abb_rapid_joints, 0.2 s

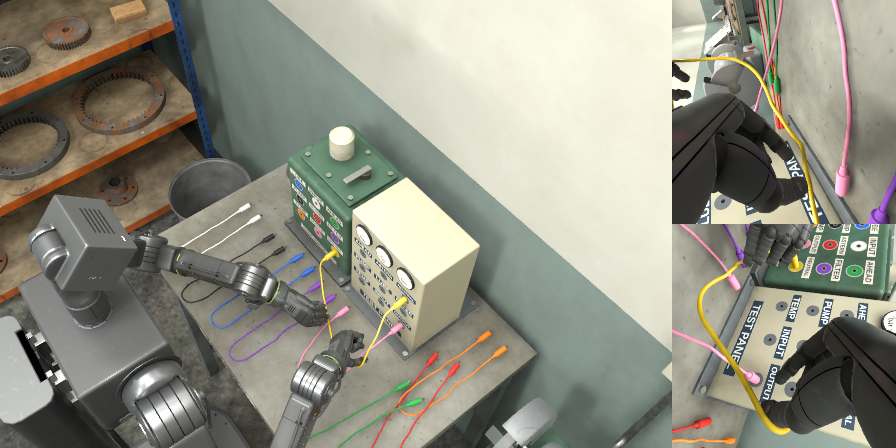R joints -3 29 1 136 34 -69 -58, 469 -234 156, 68 -31 -67, 41 91 0, 9, tips 13 24 105, 13 55 105, 6 37 62, -8 34 55, -18 34 49. L joints 27 22 -58 108 19 -42 -48, 489 -59 59, 79 -10 -60, 12 99 0, 9, tips 13 -24 104, 13 -54 105, 5 -37 62, -8 -33 55, -18 -33 50. Torso joints 792. Base. Camera 74 -689 1464, 35 47 -81, 80 -60 -1
T_ROB_R: MoveAbsJ [-3.0,28.9,1.3,136.4,33.9,-69.4,-58.2], vmax, fine, tool0;
T_ROB_R: g_MoveTo 8.8;
T_ROB_R: Set_thumb [13.3,24.3,104.7];
T_ROB_R: Set_index [13.0,54.9,105.4];
T_ROB_R: Set_middle [5.5,36.6,62.4];
T_ROB_R: Set_ring [-8.3,34.1,55.4];
T_ROB_R: Set_little [-18.2,33.5,49.3];
T_ROB_L: MoveAbsJ [26.7,22.0,-58.3,107.6,18.9,-41.9,-47.9], vmax, fine, tool0;
T_ROB_L: g_MoveTo 8.8;
T_ROB_L: Set_thumb [12.6,-24.1,104.0];
T_ROB_L: Set_index [12.6,-54.5,105.0];
T_ROB_L: Set_middle [5.2,-36.5,62.3];
T_ROB_L: Set_ring [-7.9,-33.3,55.3];
T_ROB_L: Set_little [-18.2,-33.1,50.0];
Set_torso [791.7];
Set_base [0.0,0.0,0.0];

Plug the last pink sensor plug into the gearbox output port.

T_ROB_R: Set_thumb [13.0,24.3,104.7];
T_ROB_R: Set_index [12.9,54.7,105.4];
T_ROB_R: Set_middle [5.5,36.7,61.9];
T_ROB_R: Set_ring [-8.3,34.1,55.6];
T_ROB_R: Set_little [-17.9,33.6,48.5];
T_ROB_L: MoveAbsJ [26.5,21.3,-58.0,106.5,18.1,-41.8,-47.6], vmax, fine, tool0;
T_ROB_L: g_MoveTo 9.1;
T_ROB_L: Set_thumb [12.6,-24.1,103.8];
T_ROB_L: Set_index [12.4,-54.9,105.0];
T_ROB_L: Set_middle [5.2,-36.2,62.1];
T_ROB_L: Set_ring [-7.9,-33.3,55.4];
T_ROB_L: Set_little [-18.1,-33.1,50.1];
Set_base [0.0,-0.1,0.0];
